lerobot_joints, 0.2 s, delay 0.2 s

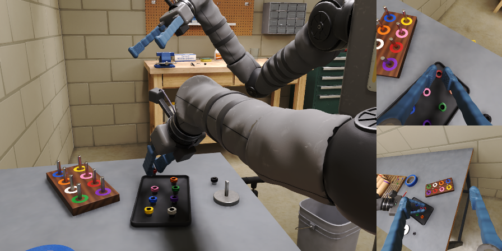R joints -7 56 59 113 -121 115 -44, 415 -529 1154, 73 40 -55, 33 -91 -24, 124. L joints 72 -3 -92 88 -140 55 11, 455 -311 903, 20 -67 -72, -96 -29 0, 12. Camera 610 348 1208, -32 -90 -30, -94 34 0
{"right_j1.pos": -7.0, "right_j2.pos": 55.8, "right_j3.pos": 58.7, "right_j4.pos": 112.9, "right_j5.pos": -121.5, "right_j6.pos": 114.6, "right_j7.pos": -44.2, "right_grip.pos": 100, "left_j1.pos": 71.8, "left_j2.pos": -3.4, "left_j3.pos": -92.1, "left_j4.pos": 87.8, "left_j5.pos": -140.4, "left_j6.pos": 55.1, "left_j7.pos": 11.4, "left_grip.pos": 10}

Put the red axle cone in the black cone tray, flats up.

{"right_j1.pos": -7.0, "right_j2.pos": 55.9, "right_j3.pos": 58.7, "right_j4.pos": 112.9, "right_j5.pos": -121.5, "right_j6.pos": 114.6, "right_j7.pos": -44.2, "right_grip.pos": 100, "left_j1.pos": 71.3, "left_j2.pos": -3.4, "left_j3.pos": -92.4, "left_j4.pos": 87.5, "left_j5.pos": -140.6, "left_j6.pos": 54.7, "left_j7.pos": 11.3, "left_grip.pos": 8}
